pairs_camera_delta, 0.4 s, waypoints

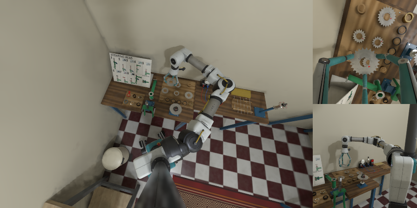R 144 -219 1009, 0 35 94, -40 86 -32, 81, tips 0 -46 199, 40 24 199, -41 24 199. Base. Camera 1783, 0 -36 -93

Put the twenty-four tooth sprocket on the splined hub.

position x=+22 y=+151 z=-68 rotation rx=-0.5 ry=-4.2 rz=-11.5 grip=-15 thumb thumb_x=+0 thumb_y=+8 thumb_z=-1 index index_x=-11 index_y=-6 index_z=-1 middle middle_x=+10 middle_y=-5 middle_z=-1 | base forward=+0 left=+0 turn_left=+0.0
